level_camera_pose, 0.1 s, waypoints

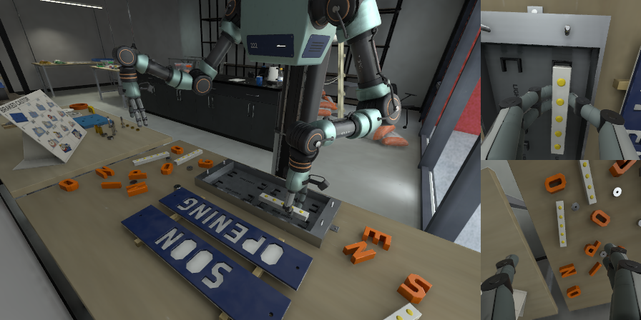R -423 276 878, 0 100 0, 62 0 -78, 126, tips 0 -75 146, 12 74 147, -12 74 147. L 170 431 514, 2 100 3, -60 4 -80, 18, tips 0 17 144, 12 -18 146, -12 -18 146. Base. Camera 479, 1 46 89, 100 -3 0
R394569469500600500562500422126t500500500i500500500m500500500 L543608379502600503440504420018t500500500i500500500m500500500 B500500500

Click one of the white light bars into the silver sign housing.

R394569470500600500562500422126 L543615379502600503441504420003t500470483i500526488m500524489 B499500500
